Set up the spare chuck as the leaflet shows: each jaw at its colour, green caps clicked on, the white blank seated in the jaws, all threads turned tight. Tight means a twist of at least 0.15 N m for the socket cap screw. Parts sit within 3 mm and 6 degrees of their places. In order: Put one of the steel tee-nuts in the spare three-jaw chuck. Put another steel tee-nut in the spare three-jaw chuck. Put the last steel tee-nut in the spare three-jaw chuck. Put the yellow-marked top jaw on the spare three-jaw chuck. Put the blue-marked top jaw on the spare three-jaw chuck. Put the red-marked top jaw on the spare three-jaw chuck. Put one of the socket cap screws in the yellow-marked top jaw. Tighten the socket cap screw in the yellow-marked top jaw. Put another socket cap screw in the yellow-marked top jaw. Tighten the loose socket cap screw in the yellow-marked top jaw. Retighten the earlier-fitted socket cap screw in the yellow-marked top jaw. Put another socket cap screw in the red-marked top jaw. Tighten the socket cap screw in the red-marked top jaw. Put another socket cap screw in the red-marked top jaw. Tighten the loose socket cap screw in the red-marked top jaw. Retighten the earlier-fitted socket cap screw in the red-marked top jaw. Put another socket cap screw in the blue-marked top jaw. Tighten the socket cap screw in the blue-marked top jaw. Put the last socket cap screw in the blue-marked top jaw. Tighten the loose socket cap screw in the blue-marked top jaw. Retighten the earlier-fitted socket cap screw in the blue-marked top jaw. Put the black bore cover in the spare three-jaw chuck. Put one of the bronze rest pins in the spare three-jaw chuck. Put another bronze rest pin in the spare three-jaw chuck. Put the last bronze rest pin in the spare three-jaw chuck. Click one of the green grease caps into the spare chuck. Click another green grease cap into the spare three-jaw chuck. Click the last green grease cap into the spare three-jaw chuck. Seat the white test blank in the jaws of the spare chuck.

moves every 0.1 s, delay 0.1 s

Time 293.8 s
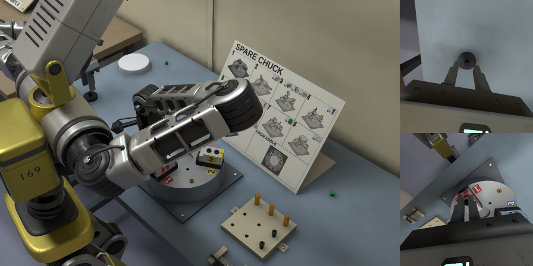C542 R469724468500600500475500597010e516638424 L400746582499600500569500428034e335675556

R500500501500534500500
R500500500500512500500
hold
hold
R500500498500476500510
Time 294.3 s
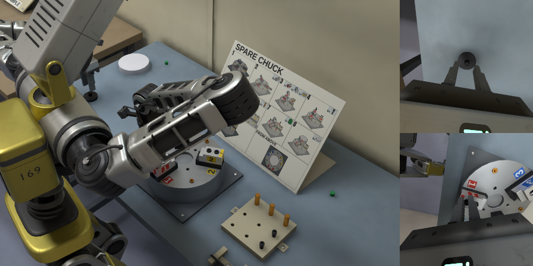C542 R469724469500600501527500596010e515635425 L401746582499600500569500428034e335675556

R500500497500451500509
R501500497500442500500
R501500497500442500500e504507496
R501500497500442500500
R502500498500441500500
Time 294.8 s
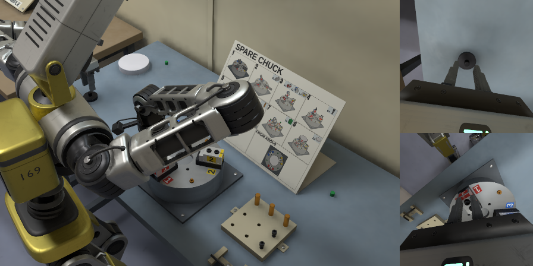C542 R469724467500600500450500587019e517639423 L401745582500600500569500428034e335675556

R503500499501441500500e504507494
R503500499501442500500
R503500499500442499500
R503500500500450499481
R501500500500490500500e500499499
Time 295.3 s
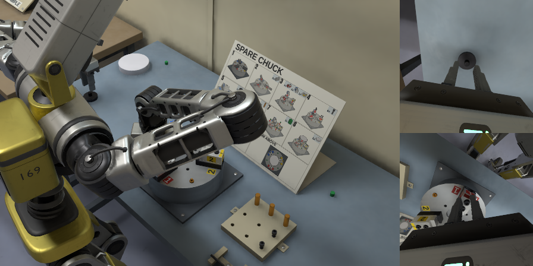C542 R470724466500600500400500495019e519643420 L400745582500600500569500428034e335675556

R498500500500534500500
R496500500500554500500
R496500501500558501500e496492504
R497500501500559501500e494490505
R497500502500559500500
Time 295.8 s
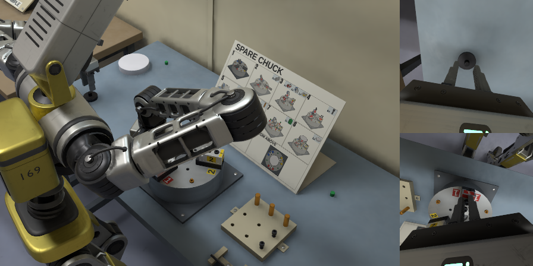C542 R470724467500600501409500542010e518641421 L401746582499600500569500428034e335675556

R498500502500558500500
R498500503500558501500
R499500503500559501500e495491504
R500500503500555501500
R500500501500534500500
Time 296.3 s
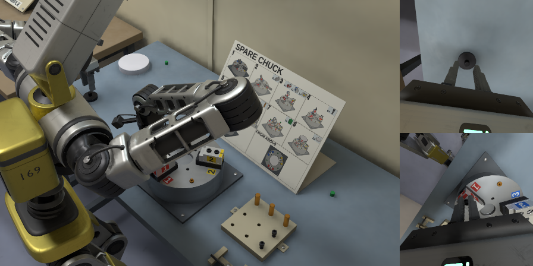C542 R469725468500600501497499600010e516637424 L401745582499600500569500428034e335674556

R500500500500512500500
hold
hold
R500500498500475500510
R500500497500451500509
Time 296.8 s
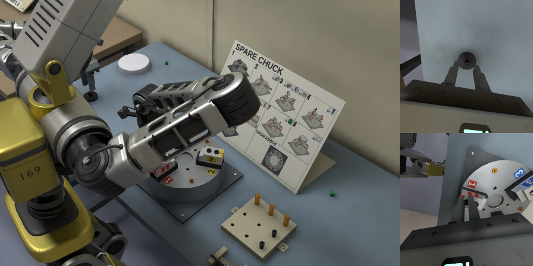C542 R469725469500600501527499596010e515635425 L400746582499600500569500428034e335674556

R500500497500442500500e504507496
R501499497500442500500
R502500497500442499500
R502500498500442499500e504506497
R503500499500441500500
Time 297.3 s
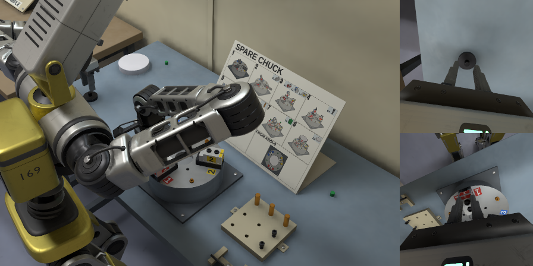C542 R469724467500600500432500574019e518640422 L400746582499600500569500428034e335675556

R503500499500441500500
R503500499500442500500e503506496
R502500500500450500481
R501500500500490500500
R497500500501534501500e498495500
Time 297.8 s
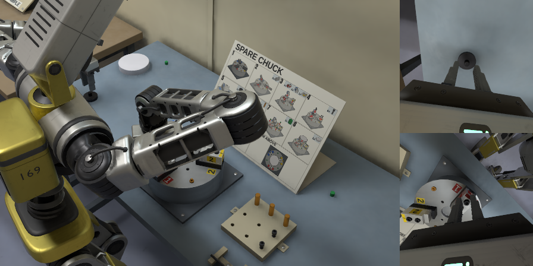C542 R471724466500600500403500478011e519643420 L401745582500600500569500428034e335674556

R496500500500555500500
R496500501500558500500
R497500502500558501500e496492504
R497500502500558501500
R498500503500559500500
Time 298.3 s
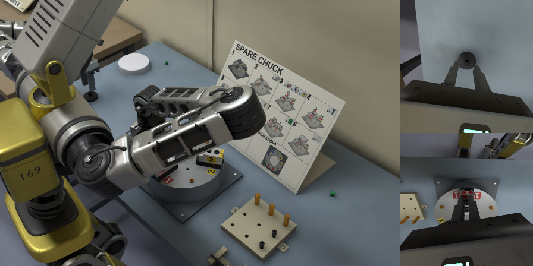C542 R469724467500600501421500561010e518640422 L401745582499600500569500428034e335675556

R498500503500559500500e495491505
R499500503500559501500
R500500503500554501500
R500500501500534500500
R500500500
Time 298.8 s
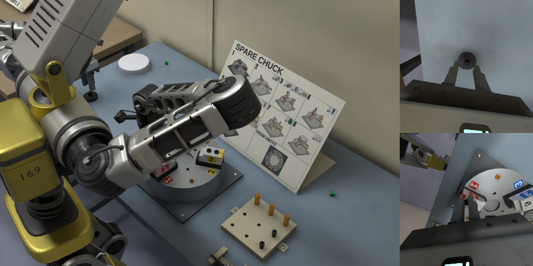C542 R469724468500600501516499599010e515636424 L400746582499600500569500428034e335675556

hold
hold
R500500498500476500510e501501499
R500500497500451500509
R501500497500442500500
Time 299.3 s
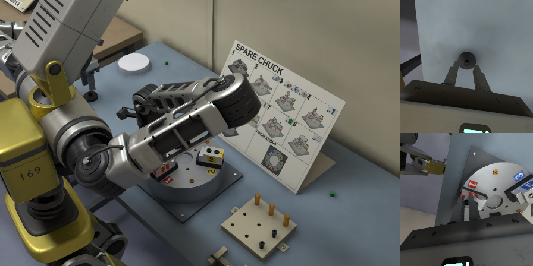C542 R468724468500600501513499599021e515636424 L400745582500600500569500428034e335675556

R501500497500442500500
R502500497500442499500e503506496
R502500498500442499500
R502500499500442500500
R503500499500441500500e504506495
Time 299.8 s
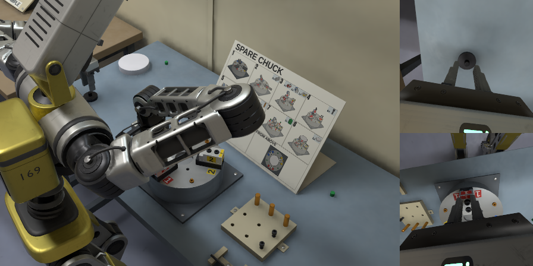C542 R469725467500600500418500557019e518641422 L400746582499600500569500428034e335675556

R504500499501441500500
R503500500501450500481
R500500500500491500500
R498500500499534500500e497493504
R496500500500554500500
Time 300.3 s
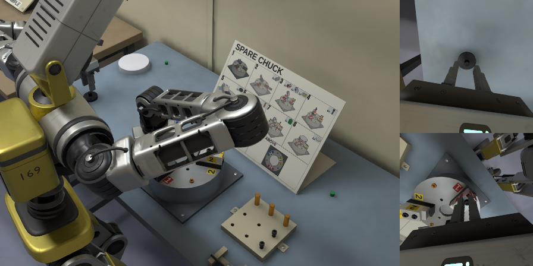C542 R471725466500600501402500482011e520644420 L401745582499600500569500428034e335675556

R496500501500558500500
R497500502500559501500e496492505
R497499502500559501500
R498499503500558500500
R499499503500558500500e495491505
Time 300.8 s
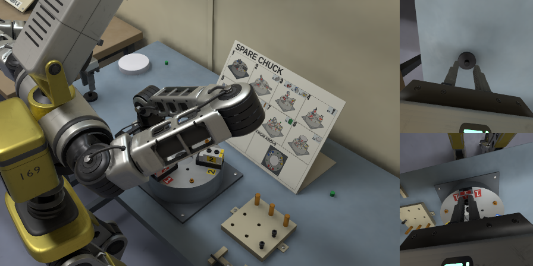C542 R469725467500600501436499577010e517639423 L400745582500600500569500428034e335674556

R499499503500559501500
R500499503500555501500
R500499501500534500500
R500499500
R500499499499502500500
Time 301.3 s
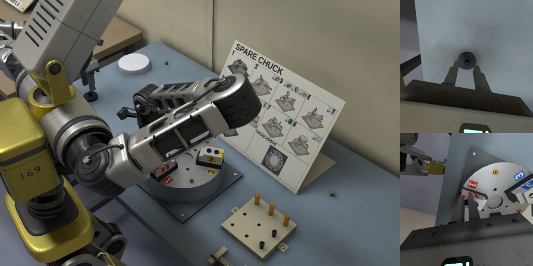C542 R469725469500600501525499597010e516636425 L401746582499600500569500428034e336674556

hold
hold
R500499498500475500510e500500498
R500499497500451500509
R500499496500442499500
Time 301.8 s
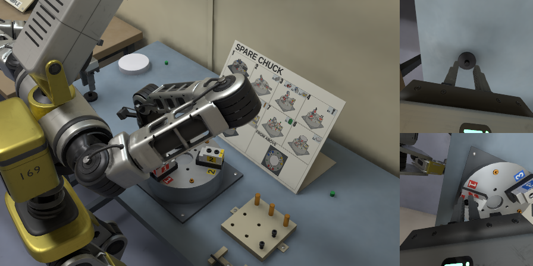C542 R469725468499600501513500599019e516636424 L400746582499600500569500428034e336674556

R501500497500442499500
R502501498500442500500e504507495
R502501498500441500500
R503500498500441500500
R503500499500442500500
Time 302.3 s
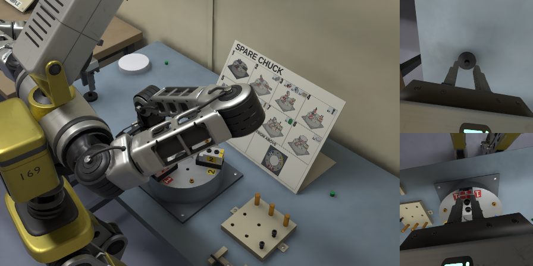C542 R469725467500600500418500557019e518641422 L400746582499600500569500428034e335675556

R503500500500442500500e503505496
R502500500501450500481
R501500500500490500500
R498500499500534500500
R496500500500554500500e496491505
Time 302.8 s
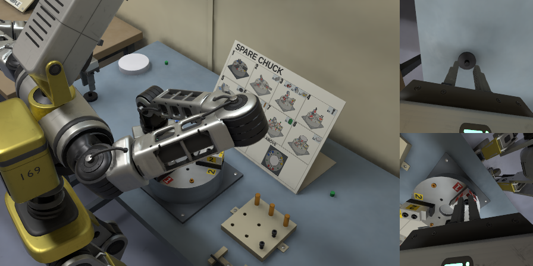C542 R471725467500600500402500481010e520644420 L401745582499600500569500428034e335675556

R496500500500558500500e495489506
R497500501500559501500e496492504
R497500502500559501500
R498500502500558501500
R498500502500558501500e495491504
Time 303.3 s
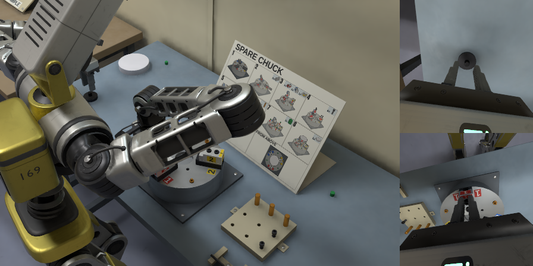C542 R469725467500600501436500577010e518640423 L400746582500600500569500428034e335675556

R499499503499559501500
R499499503499555501500
R500499501500534500500
R499499500500512500500
hold
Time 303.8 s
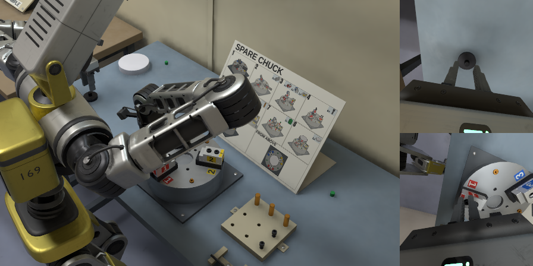C542 R469725469500600500525500597010e515636425 L401746582499600500569500428034e335675556

hold
R499499498500475500510
R499499497500450500509e503505497
R501500497500442500500
R502500497501442500500
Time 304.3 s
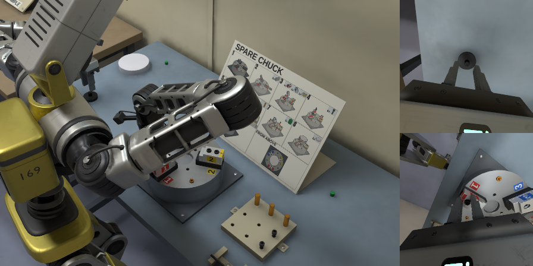C542 R468724468500600500491500600019e516637424 L400745582500600500569500428034e335675556

R502500497501442500500
R502500498500441499500e504505496
R502500499500441499500
R503500499500442500500
R503501499500442500500e504506495
